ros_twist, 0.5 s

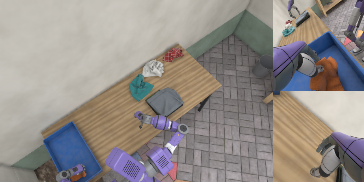R 471 -305 152, 0 0 -100, 100 8 0, 49, tips 15 15 124, 21 79 126, 4 79 126, -13 79 122. L 424 355 111, -1 1 -100, -1 100 1, 0, tips 20 -45 123, 22 -61 126, 3 -55 124, -13 -52 121. Base. Camera -30 3 1983, 36 -23 -90, -62 -79 -5

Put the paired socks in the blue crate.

right_twist: {linear: {x: 0.000, y: 0.000, z: 0.000}, angular: {x: 0.00, y: 0.00, z: 0.00}}
right_gripper: {position: 0.049}
right_thumb: {thumb_x: 0.000, thumb_y: 0.000, thumb_z: 0.000}
right_index: {index_x: 0.000, index_y: 0.000, index_z: 0.000}
right_middle: {middle_x: 0.000, middle_y: 0.000, middle_z: 0.000}
right_ring: {ring_x: 0.000, ring_y: 0.000, ring_z: 0.000}
left_twist: {linear: {x: -0.003, y: -0.099, z: -0.103}, angular: {x: 0.00, y: 0.00, z: 0.00}}
left_gripper: {position: 0.000}
left_thumb: {thumb_x: 0.000, thumb_y: 0.000, thumb_z: 0.000}
left_index: {index_x: 0.000, index_y: 0.000, index_z: 0.000}
left_middle: {middle_x: 0.000, middle_y: 0.000, middle_z: 0.000}
left_ring: {ring_x: 0.000, ring_y: 0.000, ring_z: 0.000}
cmd_vel: {linear: {x: 0.000, y: 0.000}, angular: {z: 0.000}}
